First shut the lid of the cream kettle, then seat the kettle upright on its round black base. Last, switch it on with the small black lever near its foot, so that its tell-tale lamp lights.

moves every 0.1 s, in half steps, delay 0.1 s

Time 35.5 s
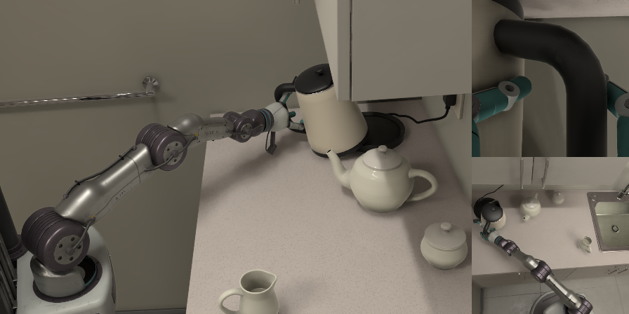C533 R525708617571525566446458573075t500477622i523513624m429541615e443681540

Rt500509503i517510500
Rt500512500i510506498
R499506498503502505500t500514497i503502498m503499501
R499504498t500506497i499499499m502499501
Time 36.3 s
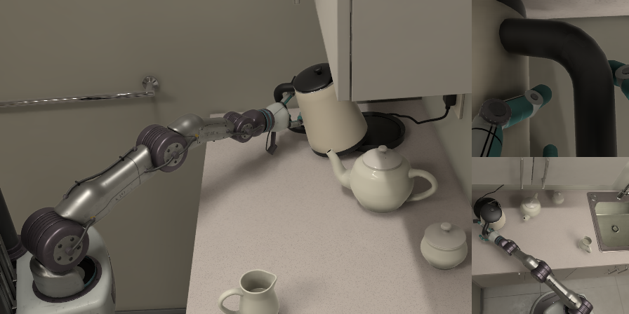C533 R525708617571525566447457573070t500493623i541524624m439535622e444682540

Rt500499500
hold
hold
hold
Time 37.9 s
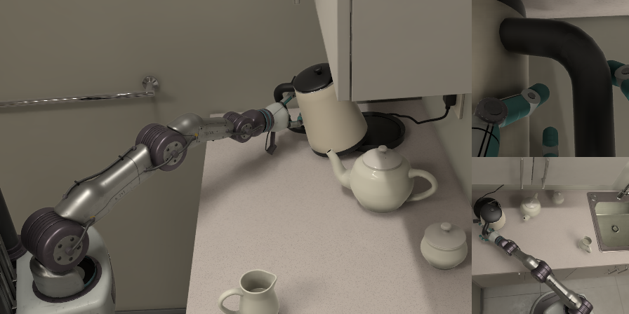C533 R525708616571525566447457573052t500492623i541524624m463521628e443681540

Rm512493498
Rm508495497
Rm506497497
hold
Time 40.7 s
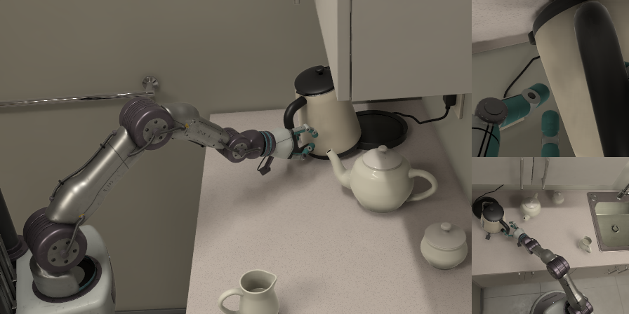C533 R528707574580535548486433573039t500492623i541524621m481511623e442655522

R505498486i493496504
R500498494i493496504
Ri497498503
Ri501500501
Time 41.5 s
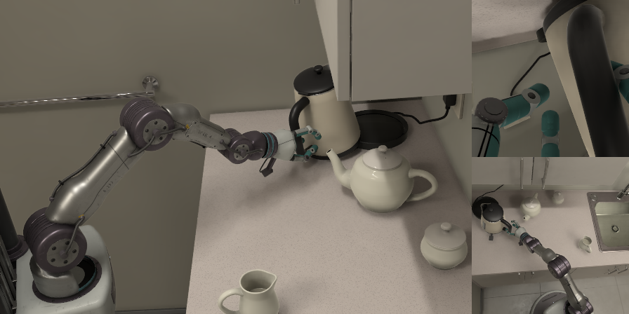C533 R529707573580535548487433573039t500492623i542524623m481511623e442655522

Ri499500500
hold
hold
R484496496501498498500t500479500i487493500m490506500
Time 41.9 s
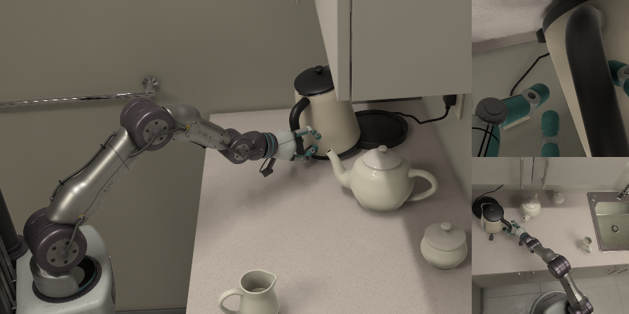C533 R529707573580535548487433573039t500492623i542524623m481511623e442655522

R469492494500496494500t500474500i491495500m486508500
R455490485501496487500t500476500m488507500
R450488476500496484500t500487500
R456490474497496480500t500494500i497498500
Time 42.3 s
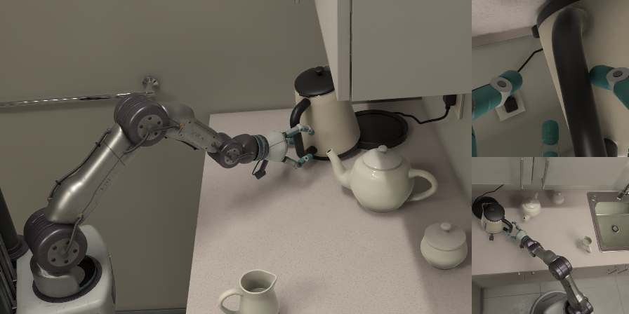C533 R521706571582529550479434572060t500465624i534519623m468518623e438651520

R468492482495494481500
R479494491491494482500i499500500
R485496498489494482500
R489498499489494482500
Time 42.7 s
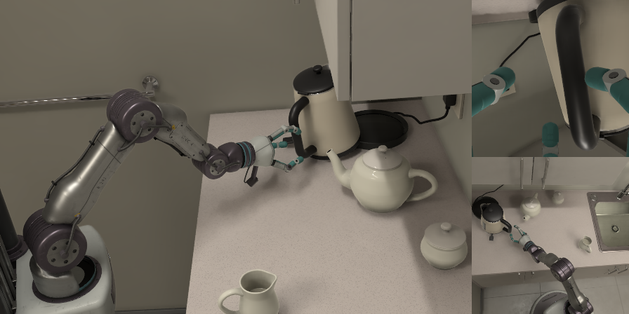C533 R516704569583521552468442575061t500463624i532518623m467519623e437649520

R492498500488496485500
R494498500488496485500
R494496502488496485500
R494496502488496485500
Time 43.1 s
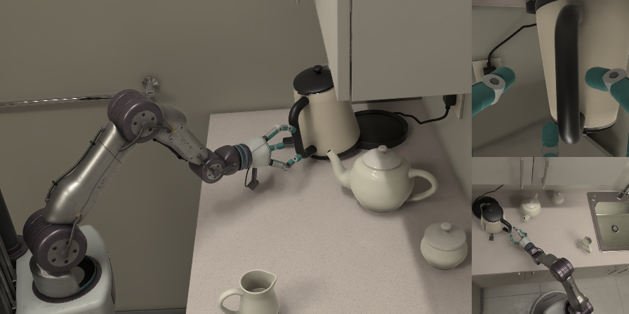C533 R515704570583517553461451578061t500462624i532519623m467519623e437650521

R494496502485496483500
R496498501487496483500
R496498501488496485500
R497498503488496485500
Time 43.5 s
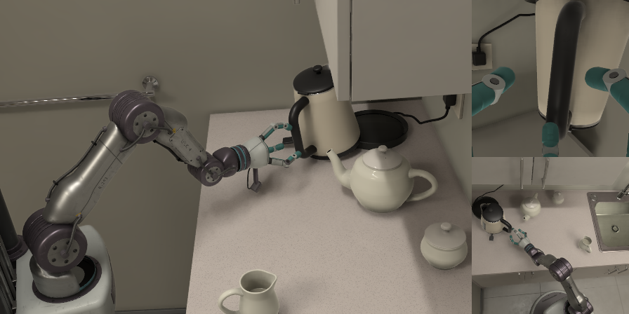C533 R514704571583512554453466581061t500462624i532519623m467519623e438651522

R495498503487496483500
R494498502489496482500
R494498502487498483500
R497496503487498483500
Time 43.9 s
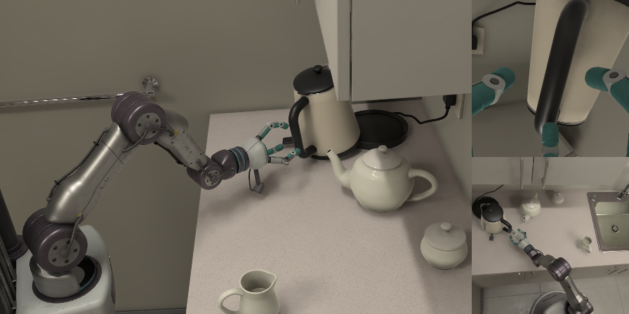C533 R513703572583507555448477582061t500462624i532519623m467519623e438652523

R497496503487498483500
R497498503488498485500
R494498502488498485500
R496498501490498486500
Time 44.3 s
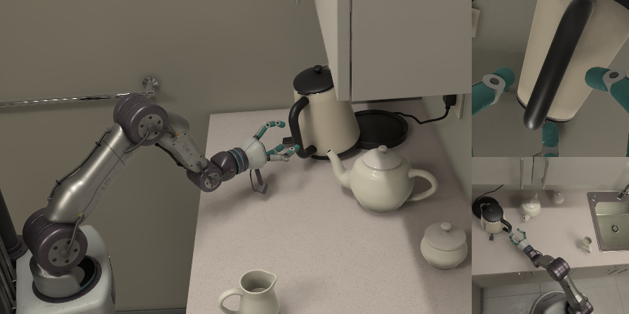C533 R512703573583503556444493583061t500462624i532519623m467519623e439654524

R496498501493498487500
R498498501496500493500
hold
R499498496
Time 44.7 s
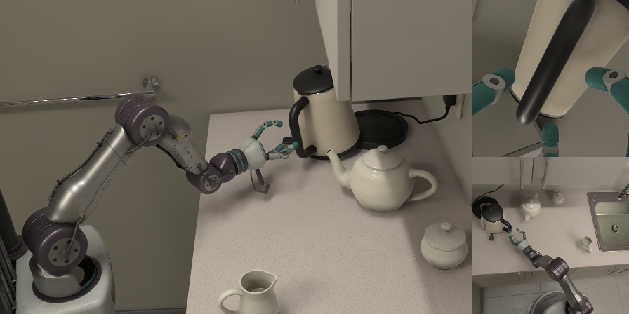C533 R512703574583500556444500583061t500462624i532519623m467519623e440654524

R499498496500500500500
R501498498
R512500505499500496500
R521502511500500494500
R529504515500500492500
R529502515500500494500
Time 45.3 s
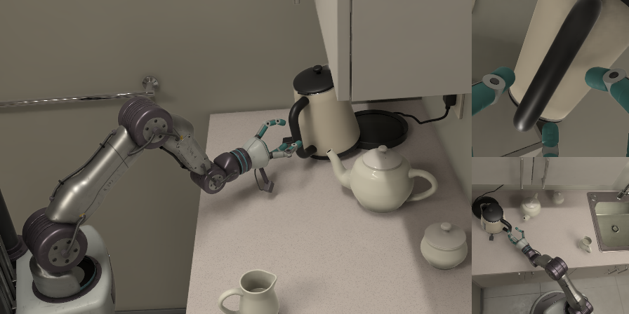C533 R516703576583497556444502583061t500462624i532519623m467519623e442658526

R525500510500500494500
R518498504
R510498499499500498500
hold
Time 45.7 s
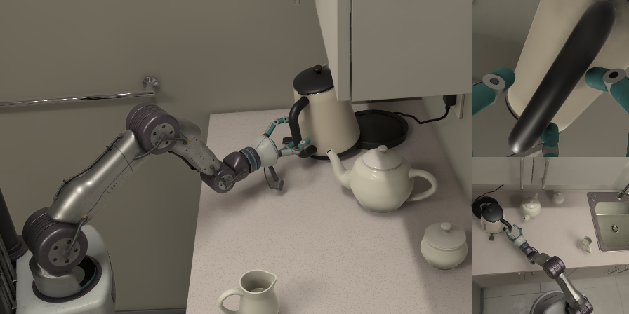C533 R520703578583495556444504583061t500462624i532519623m467519623e444661527

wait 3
Rt500510500i494496500m507496500
Rt500513503
Rt500512503
Rt500514501
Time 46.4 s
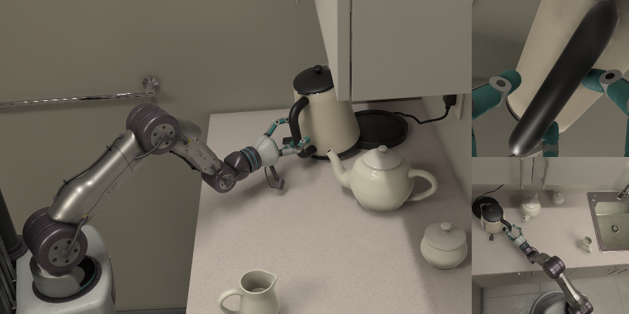C533 R520703578583495556444504583050t500470624i528516623m472516623e444661527

Rt500518498
Rt500516497
Rt500517495
R499500496t500522491
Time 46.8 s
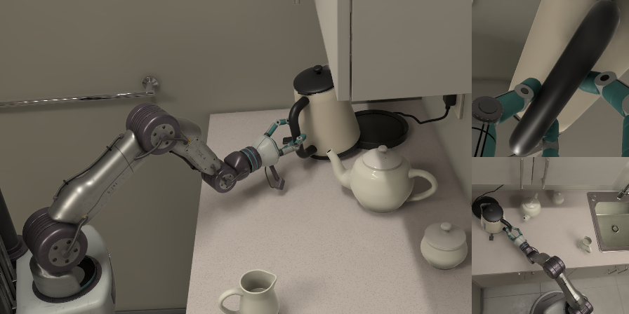C533 R520703578583495556444504583037t500486626i527515623m474515623e444661527

Rt500523489i498499500
R499500496500500500500t500526485i496498499
Rt500528481i494496499m502499499
Ri492495499m503498499
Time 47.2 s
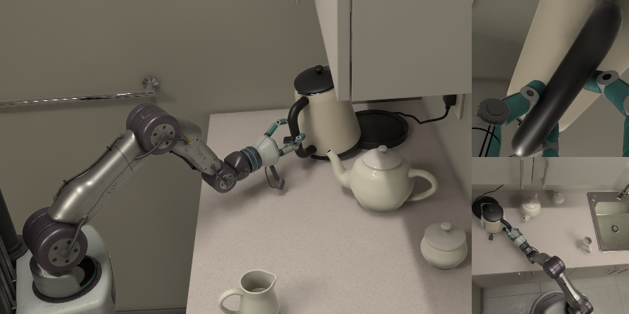C533 R520703578583495556444503583036t500489625i528516623m473516623e444661527

Rt500528480i490494498m505497499
R499494498499500502500
R502488499495500505500
R504484499495500505500
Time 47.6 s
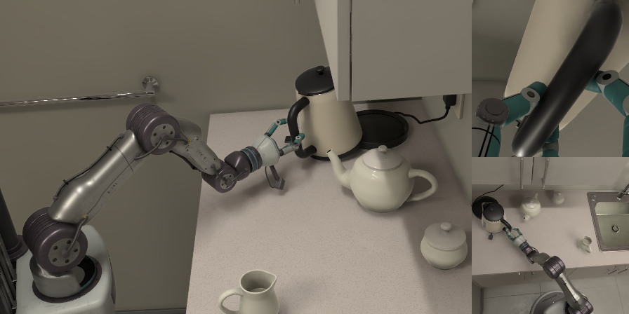C533 R520703579583497556444503583035t500491624i528516624m473516623e443660526

R506482498495500505500t500505498i496498499m502499500
R508480500496500507500t500507497i494497498m503498500
R509480502496500507500t500510495i492496498m504498500
R507482502498500507500t500515493i491495498m504498500
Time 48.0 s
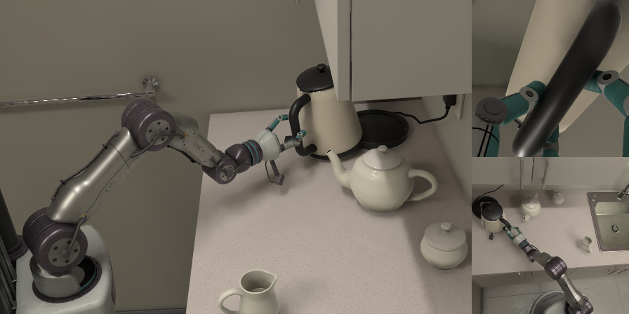C533 R521700579583503556444503583036t500489625i528516623m474515623e441657525

R506482500498500507500t500518490i489494497
R506482500498500507500t500522488i488493497m505497499
R506482500496500507500
R506482500496500507500
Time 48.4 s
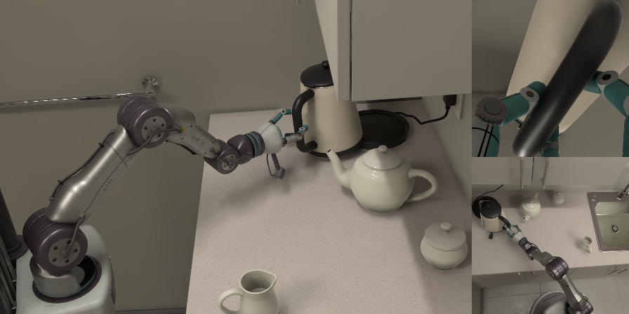C533 R523698580583508555444502583035t500490624i528516623m474515624e440654524

R506482500496500509500t500506498i497498500m501500499
R508482500498500509500t500508496i496498500
R509482502498500507500t500512495i494497500
R507484502498500507500t500515492i492495499m501499499
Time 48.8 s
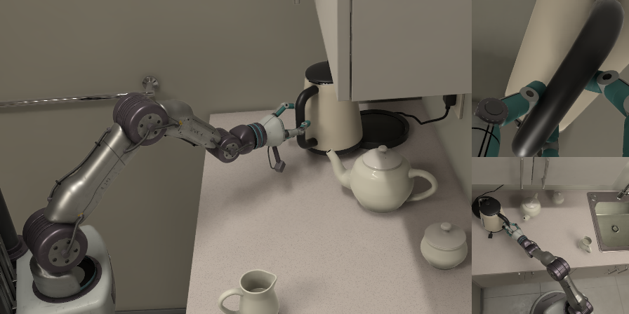C533 R524695580582514555444501583036t500489625i528516624m474515623e439653523

R506486500498500507500t500518490i490494498
Rt500520488i488493497m502499500
R501494498
hold
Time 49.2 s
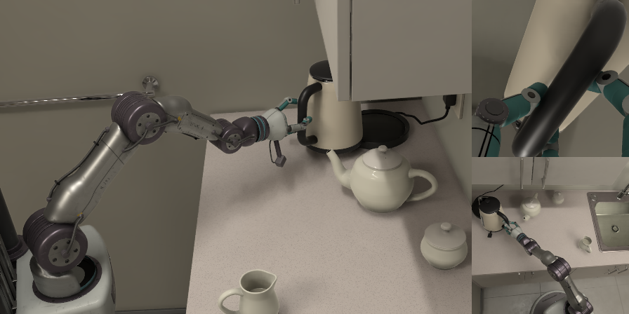C533 R525693581582519554445500583034t500491624i528516624m474515623e438652523

Rt500503499i498499499m501500500
Rt500504499i496498499m501499501
Rt500506498i495497498
R499496496t500510496i492496498m502499501
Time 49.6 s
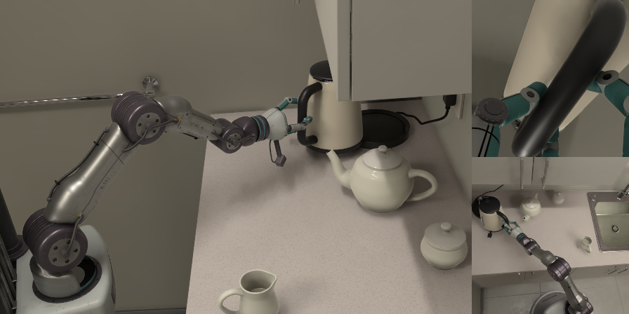C533 R525693581582519555445500583032t500492624i527516623m474515623e438652523

R501496496t500508496i498499500m499501501
R512494499498500501500i502501501m496502501
R526494504499502502500
R537494507499502504500
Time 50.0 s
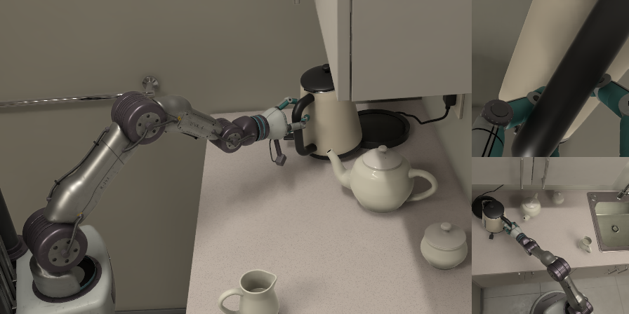C533 R526693582582519555444501583025t500497622i523513623m476514624e438652523

R542496510499502504500
R544496511499502502500
R542498512
R542498510501502502500
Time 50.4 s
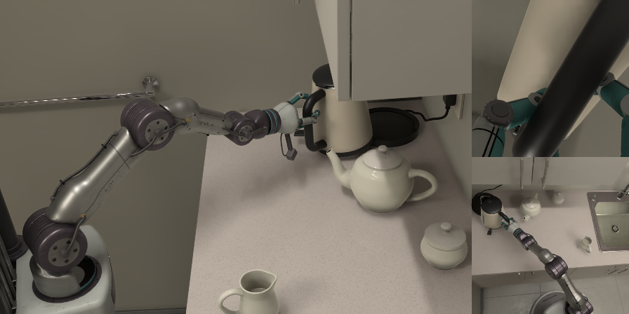C533 R533692585582521554445502583026t500498621i525515623m476514624e442658525

R540498510
R536498509t500493503m498501499
R528498505t500489504m497502499
R516498500t500485505m495503499
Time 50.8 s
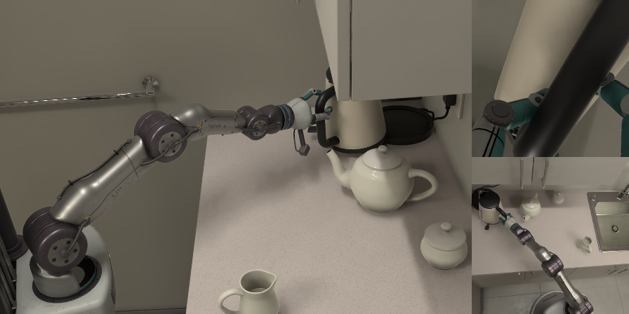C533 R542692589582522553446502584028t500495622i525515623m476514623e448669528

Rt500496501m493504500
R501498496500500500500t500504499m488507503
R501500496t500507498m488507503
R501498496t500506498
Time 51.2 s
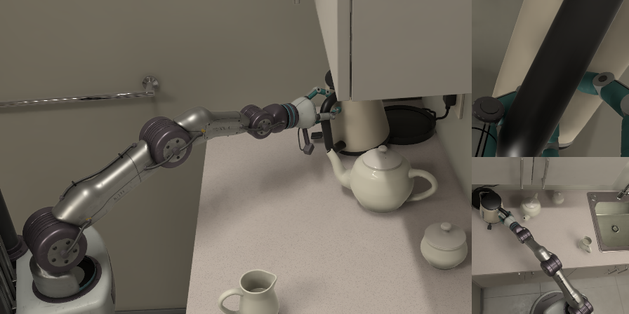C533 R543692589582522553446501584032t500488625i525515623m477513621e448670528

R501500496501500498500t500505498m490506503
R498500494505500495500t500502499m492505503
R498500492505500495500m494503503
hold
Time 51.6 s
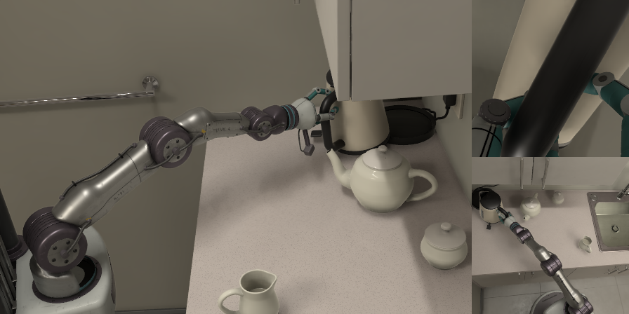C533 R543693588583519553446501584031t500494623i525515623m472516623e448670528

R500496494502500499500t500499501m497502502
Rt500499501m498501501
Rt500499501m499501500
R499498496
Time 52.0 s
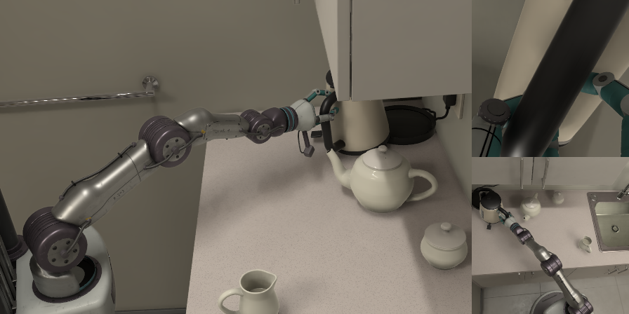C533 R543693588583518553446501584031t500492624i525515623m474515624e448670528

Rt500501499m499501499
Rt500503498m498501499
hold
hold
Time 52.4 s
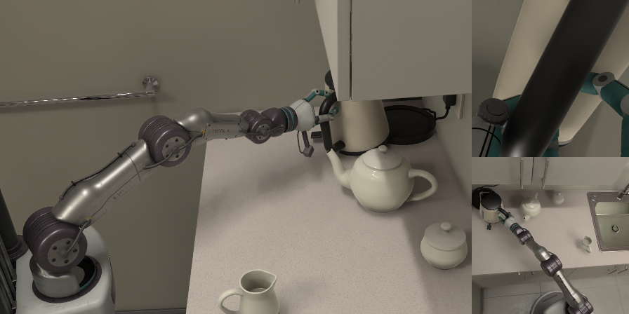C533 R543693588583518553446501584030t500493623i525515623m475514622e448670528

Rt500511493m491505500
Rt500520484m487508500
Rm485508500
Rm483510501
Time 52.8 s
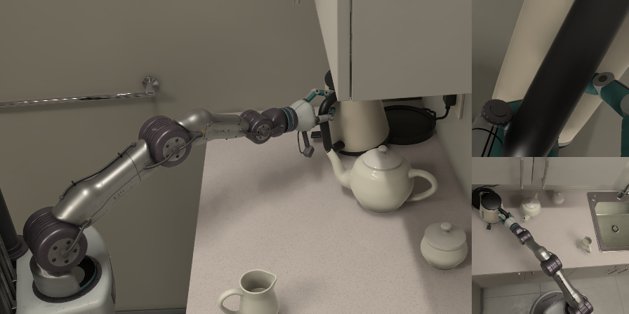C533 R543693589583518553446501584031t500507614i525515623m473516621e448670528

Rm483510500
Rm483510500
hold
hold
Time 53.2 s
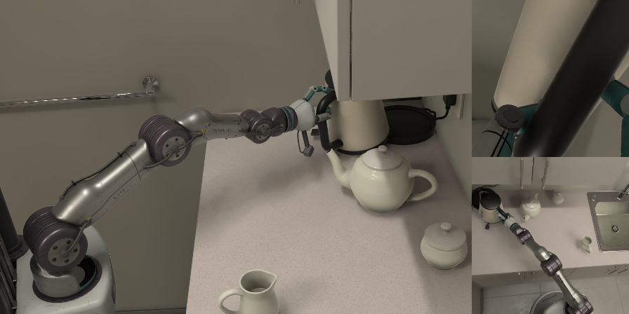C533 R542693589583517553446501584044t500512608i525515623m462522621e448669528

Rm513493501
hold
hold
Rm505497501
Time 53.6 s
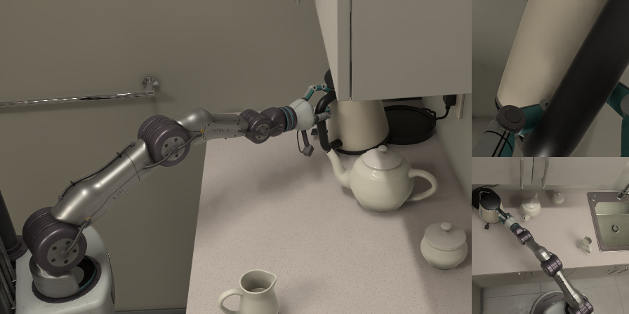C533 R542692588583516553446501584042t500513607i525515623m464521622e448669528

R507504496t500502498m502499501
R510498497500500500500m501499501
R511492501503500497500m501499501
R512486505505500495500t501501499m499500501
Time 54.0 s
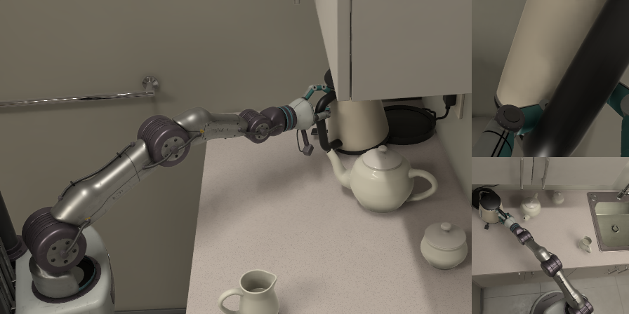C533 R543691589583515553446501584042t500513607i525515623m465520622e448670528

R510484508505500495500t501501499m497501501
R502486516505498497500
R491492529503496497500m498501501
R483496538502494499500m503498501
